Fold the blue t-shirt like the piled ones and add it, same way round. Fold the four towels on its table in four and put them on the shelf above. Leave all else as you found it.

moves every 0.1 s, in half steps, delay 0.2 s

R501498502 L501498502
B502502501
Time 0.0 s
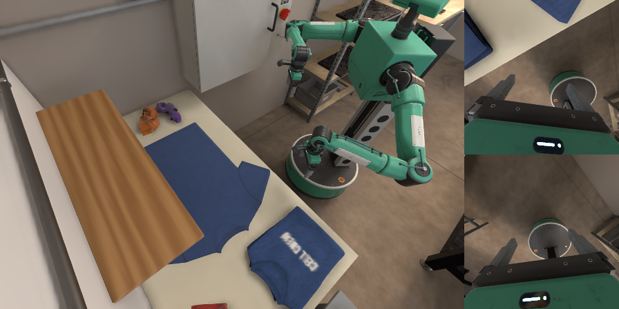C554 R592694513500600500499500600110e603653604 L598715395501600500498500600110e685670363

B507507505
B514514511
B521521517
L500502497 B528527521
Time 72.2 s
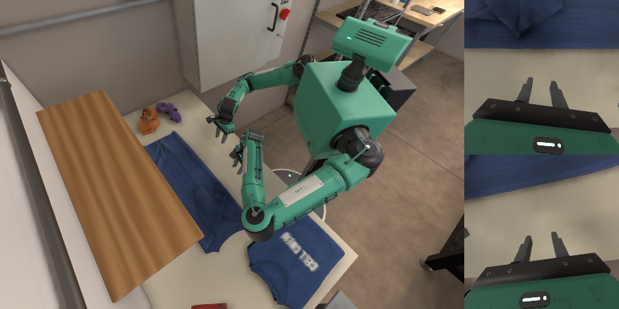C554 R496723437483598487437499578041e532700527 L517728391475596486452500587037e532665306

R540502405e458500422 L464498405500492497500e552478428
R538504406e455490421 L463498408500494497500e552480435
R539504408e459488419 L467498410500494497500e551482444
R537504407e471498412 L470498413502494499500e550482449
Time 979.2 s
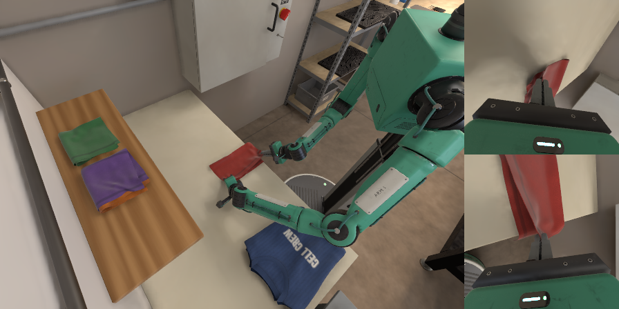C554 R553739429436565540458426552002e655688471 L507739384475566571457426553002e594661305

hold
hold
hold
R501498502500500500510 L503498500501500502506
R501496502500500500512 L503496500501500502512
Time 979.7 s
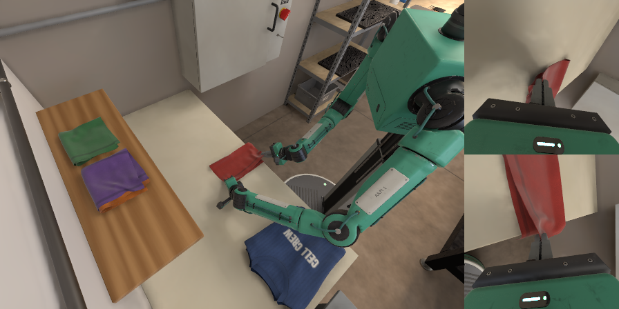C554 R553739428435565540458426552002e655688471 L507739384475565571457426552002e594662305

hold
R502496503 L503494500
hold
hold
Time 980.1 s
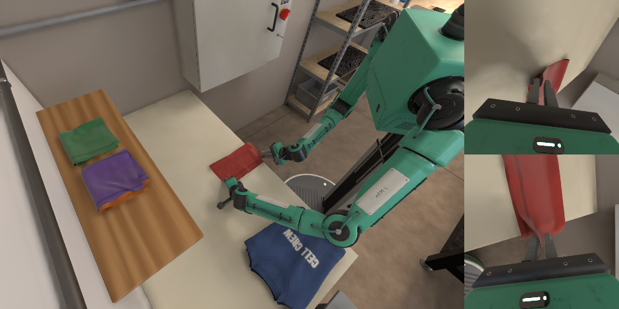C554 R553739428436565540457426552014e655688471 L507739384474565572458426552014e595662305

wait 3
R511496492 L509496491
R521494485500500500503 L513494481502500499503
R529492482 L517492476
R530492483 L516490478
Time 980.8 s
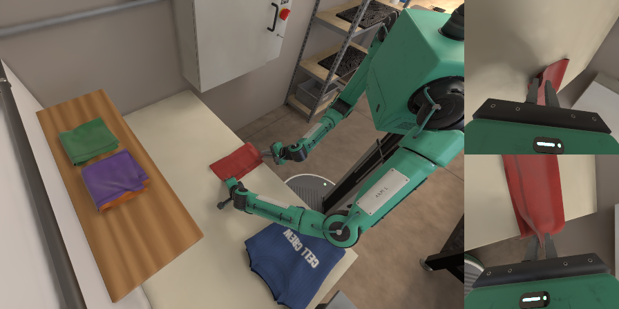C554 R555738427436565540457426552014e656688470 L508739382474565572458426552015e596661303

R531490488 L518486480
R529488492500500500503 L516482481500500500503
R528488495 L515480484
R531486495 L515478484
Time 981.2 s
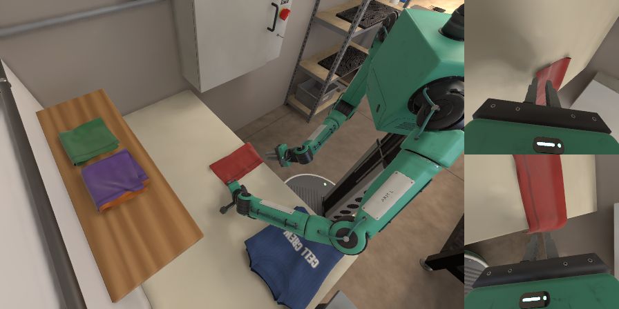C554 R560737424436565540457426551017e659688469 L511737378475564572457426551017e599660299

R529484496 L517476486
R526484498 L515476487e504482475
R516490501 L510484493
R507496503498500501503 L503492498500500500503
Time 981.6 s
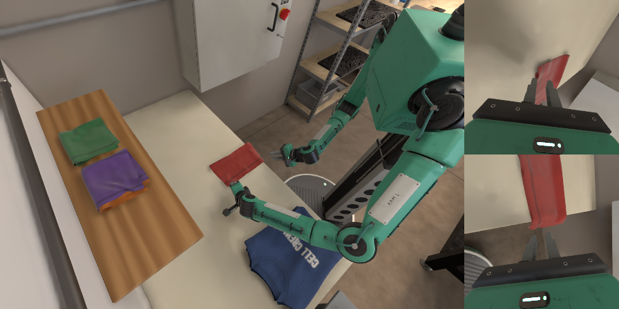C554 R566734423436565540457426551020e664688470 L515732374475564572457426551020e601656291

R501498502
R501498502500500500500
L501496502
hold
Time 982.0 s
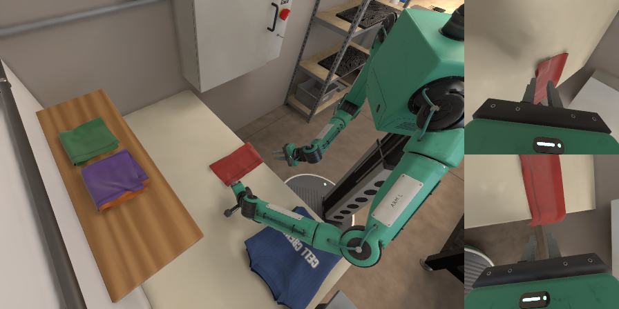C554 R568733423435565540457426552023e665688470 L515731373475564572457426551023e601656291

hold
hold
R499498513492488496500 L500496507496502501497
R499498523486478491503 L497492510490504500500
R499498530482472488500e503498576 L497490512489504498500
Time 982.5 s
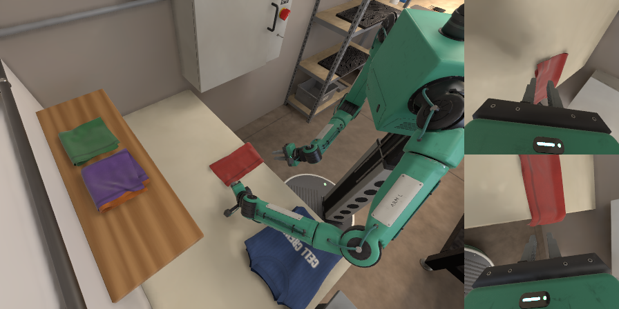C554 R567733423435567537455427552023e665688472 L515731373475565572457426552021e601655291

R498498528482472488500e499494580 L497492512489504498497
R497498530482472488500 L497494512489504498500
R497498527482472488504 L495492511489504498500
R495498528482472488500 L495494511490504497500
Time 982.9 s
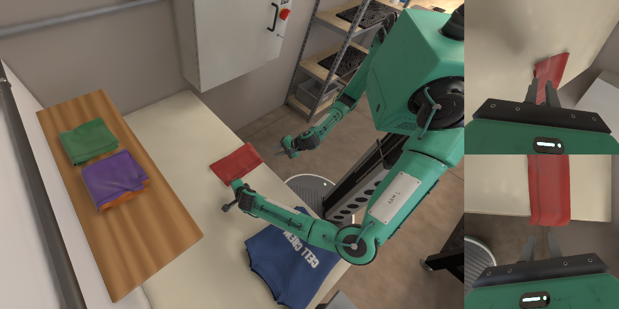C554 R567733429436576514438439550026e666687489 L514730376478571567458431559017e596653291

R494498526482472488500 L497494512490504497497
R494498526482472488500 L497494512490504500500
R495498528483472490504 L497496512490504500500
R494498526486472491500 L497496512489504498500
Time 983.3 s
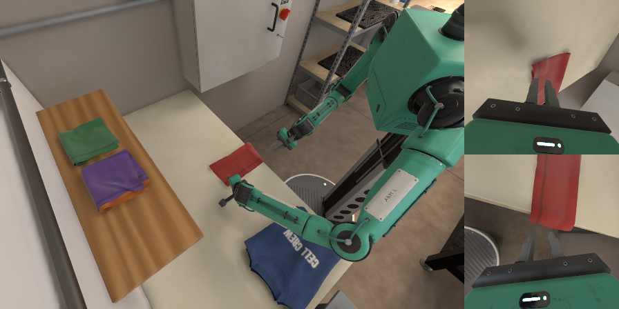C554 R565733435443582491424451543030e663683505 L512729378481576562459436565014e592651293

R493498527487470492500 L495496514489504498497
R493500527492468496500 L497498512489504498500
R494502529496466501503 L495500511489504498500
R494502529498464504500 L497500512489504498500
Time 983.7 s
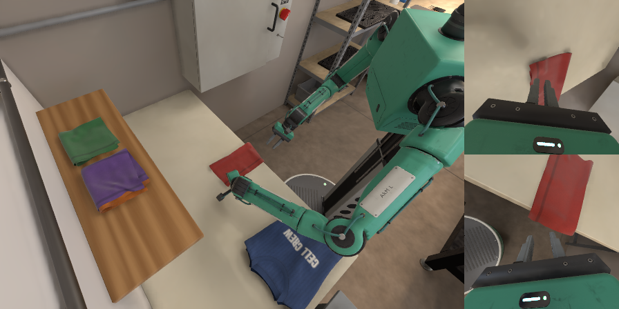C554 R563733440451583473413459528034e656676520 L511729380484581556460442571011e588650296

R493502527498466504500 L497498512489504498500
R491502529498466504500 L497498512489504498500
R491504529500466503504 L494500512489504498497
R491504529500464503500 L497502512490504497500
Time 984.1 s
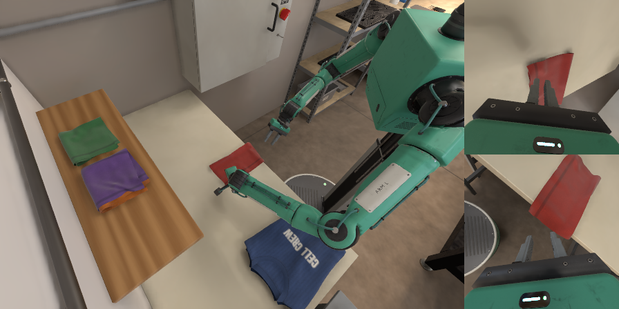C554 R561733446457582461410457509037e651670530 L510729382486585551462448576011e585649298

R490504527498464504500 L495500514492504499500
R489504525498466504500 L497502512489504498500
R488504524498468504504 L495502514489506498500
R486504522499468508500 L495502516489506498500
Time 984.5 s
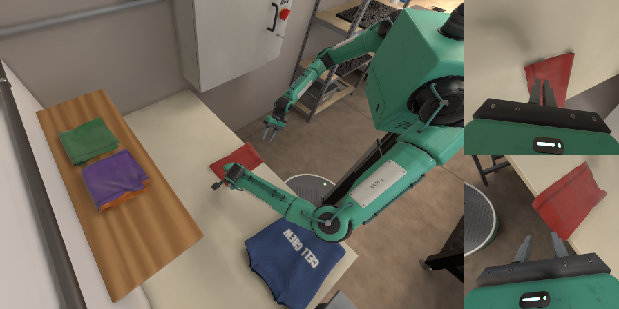C554 R558735452468580449413454484041e639657541 L508730385490589544463456582006e580648304

R485506523498470514500e477482506 L495504516486506498503
R482510520495476521500 L492504520484506499503
R478512518493480525503 L493506517483506497494
R477514512494480526500 L492510520482506496500
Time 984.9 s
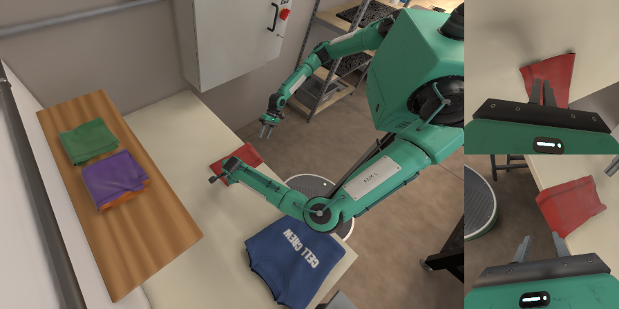C554 R554736457471576441423445467045e634653543 L506731389493593535467464587006e575648311

R474516509495480528500 L490514520482506498500
R477520502494482529500 L491516521482506498500
R476520495491486529500 L491520521483506497500
R474522484488492531500 L491526521485506496500
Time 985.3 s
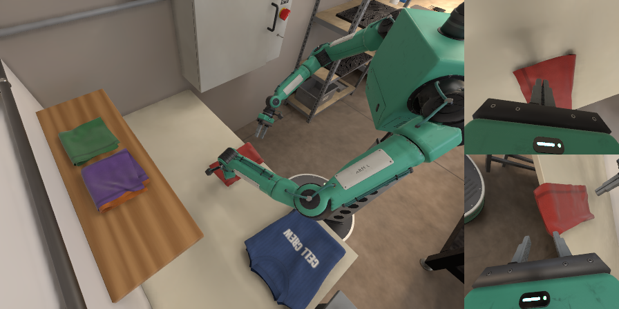C554 R549740459466566433441430460048e636658539 L504735393497597523470477593000e570648321

R473522480488496531500 L491532519486506498500
R485516486491500519500 L495522514
hold
hold
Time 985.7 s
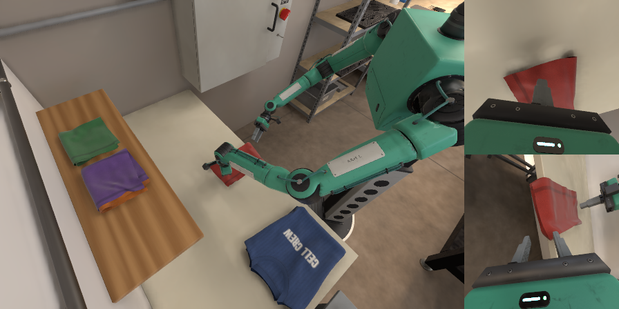C554 R544745456458553427456417465048e642669527 L502741398500599514474486595000e567649334

R502498499501500502500
hold
L502498499
hold
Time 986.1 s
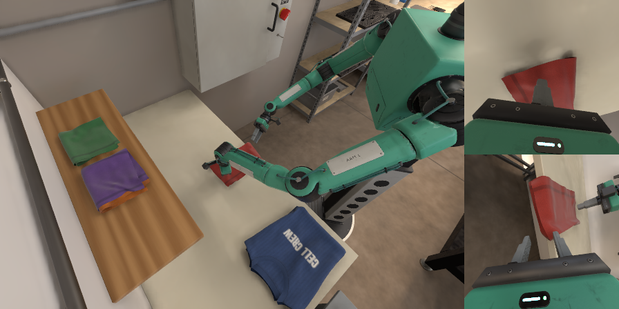C554 R543745456457553427457417465048e642669527 L502741398499599514474486595000e567648334

hold
L502498496
R502496496
hold
R502498499
hold
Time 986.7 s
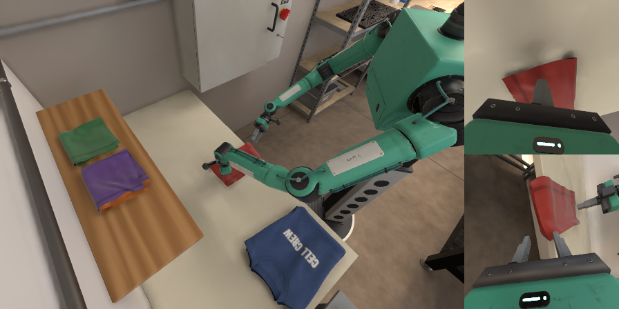C554 R543745456457553427457417465048e642669527 L502741397499599514473486595000e567649333

hold
L502500499
L503506500e494496512
L503510500e495498514
L501508502
L503508500
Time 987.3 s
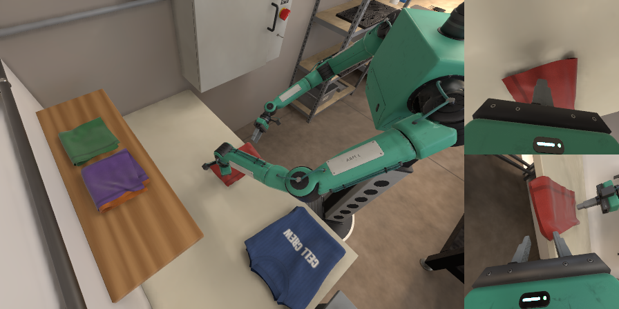C554 R543745456457553427457417465048e642669527 L502742397499599514473486595000e566648334

L503508500
L503510500
L501508502
hold
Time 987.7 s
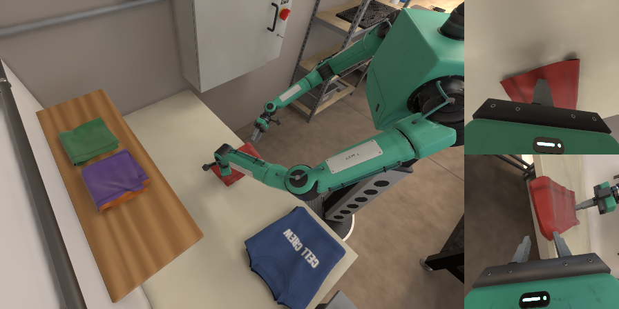C554 R543745456457553427457417465048e642669527 L502744398499599514474486595000e567649336

L502498499
hold
hold
hold
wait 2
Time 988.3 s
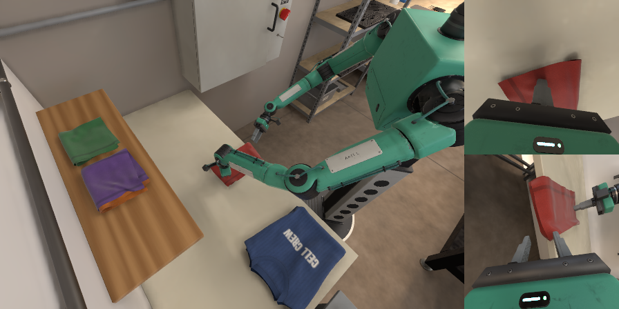C554 R543745456457553427457417465048e642669527 L502745398499599514473486595000e567649336

hold
hold
L503500500
hold
hold
L500500497
L496502495
L495502494
L495500494
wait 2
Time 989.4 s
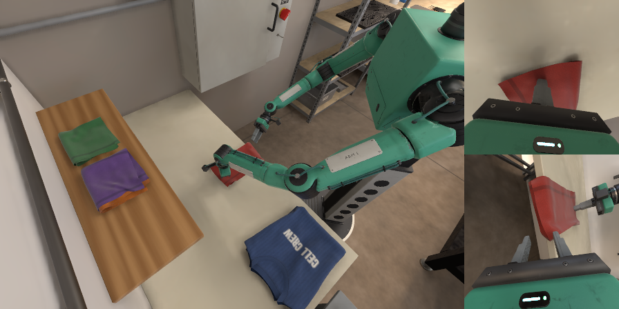C554 R543745456457553427457417465048e642669527 L501745397499599514473486595000e567649337

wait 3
L500500497
L498502494
L495502494
L494500492
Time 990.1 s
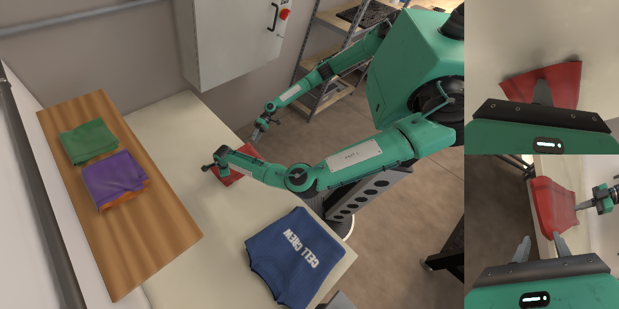C554 R543745456457553427457417465048e642669527 L500745397499599514474486595000e566649337

L495500494
hold
hold
hold
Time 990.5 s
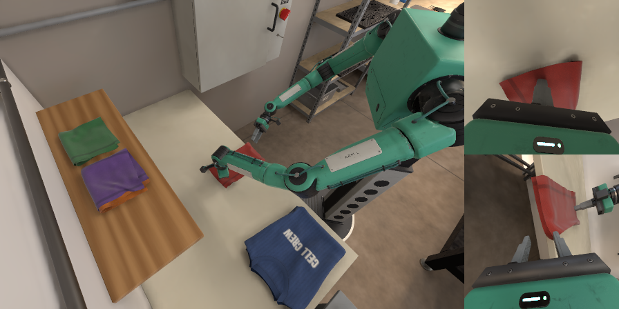C554 R543745456457553427457417465048e642669527 L499745395499599514473486595000e566649338

hold
L506468498497504502510
L512438499494510502511
L523432501488518504500
L538446505483524507506
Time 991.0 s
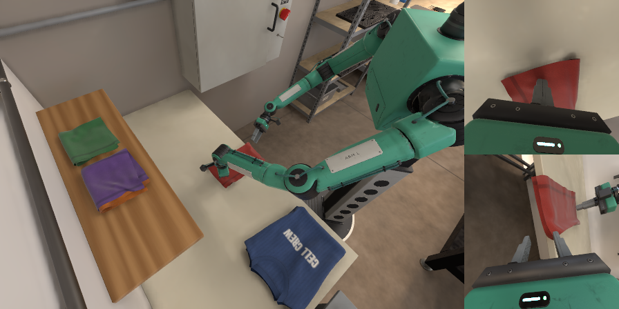C554 R543745456457553427457417465048e642669527 L500739395499599512477488597011e565647333

L550454511481526508500
L561462513480528507506
L568468515480528507500e491484491
L569474517481526508505e490486497
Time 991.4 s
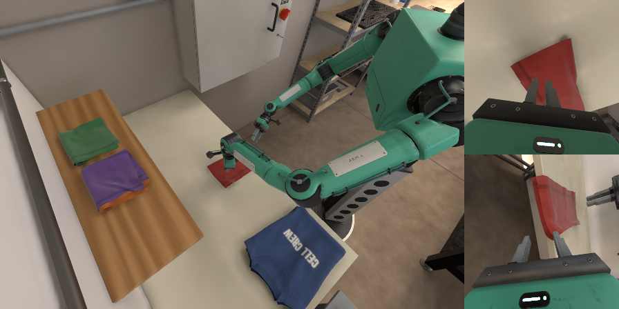C554 R543745456457553427457417465048e642669527 L509729397494600499496500600023e564643327

L567482521481526508500
L564492520481528508503
L561496520482526513500
L560498518482524516503
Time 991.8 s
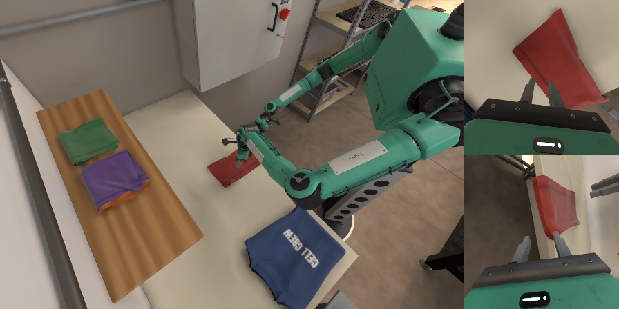C554 R543745456457553427457417465048e642669527 L523725402486598487516515598031e563641326

L561498520482524516500
L561498520483526517503
L560500521483526517500e496506532
L558500522483524517503e496506540
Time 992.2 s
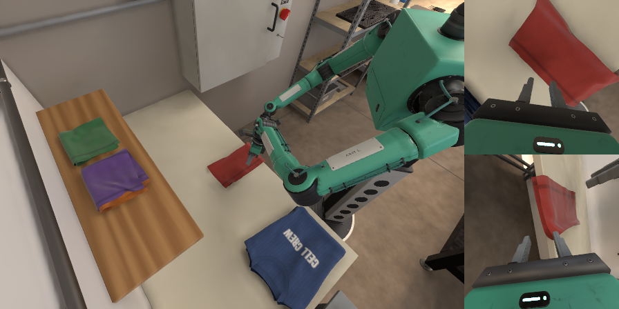C554 R543745456457553427457417465048e642669527 L536725406471593479531530590037e563643331

L555498525483524517500
L552498524483524517503
L546500526483524517500
L541502530484524519500
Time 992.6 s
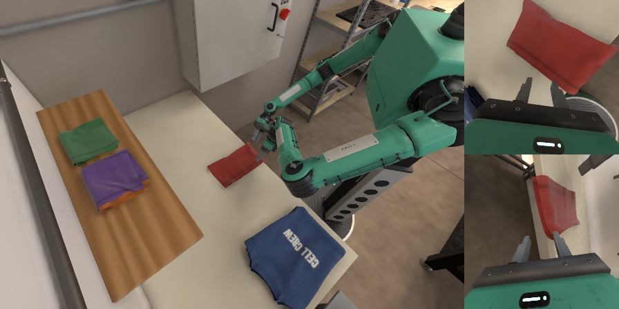C554 R543745456457553427457417465048e642669527 L548725411455585474541546579043e563645339

L541508530482522520500
L541512530482520520503
L539516531482520520500e515518565
L538520529484522522500e519518568
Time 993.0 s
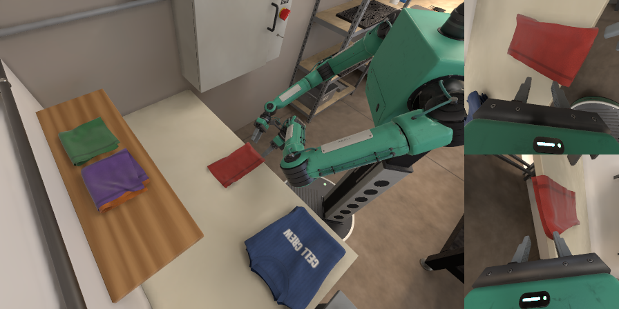C554 R543745456457553427457417465048e642669527 L556727418439574473546561564046e565649351

L534526527484522522500e524520564
L532530524484520522504
L526530518484520522500
L518532514482520520500
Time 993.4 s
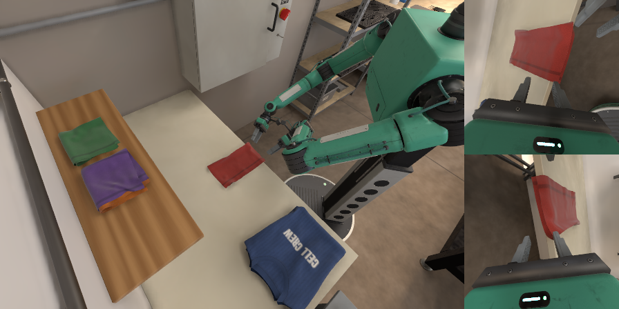C554 R543745456457553427457417465048e642669527 L563732424424560475544576548050e570653365

L509536509481518521500
L501540504480514524500e545534534
L495548504480512524500e562548524
L494550505482508523500e572554517
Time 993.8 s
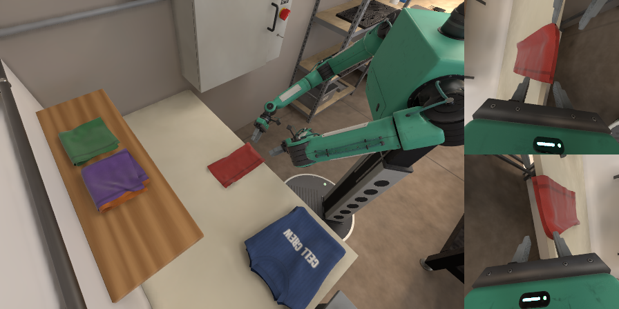C554 R543745456457553427457417465048e642669527 L565739427414545478537587533050e576657372

L497532502488506514500e550536511
hold
L502500499500500500500
hold
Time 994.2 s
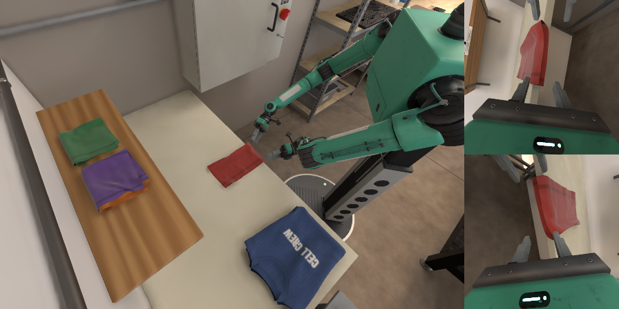C554 R544745456457553427457417465048e642669527 L564747428407531479527594521050e588667377

L502498499
R500498497500500500508 L499496498500500500504
R493498490 L490496497
R484496482500500500514 L482498496e496502488
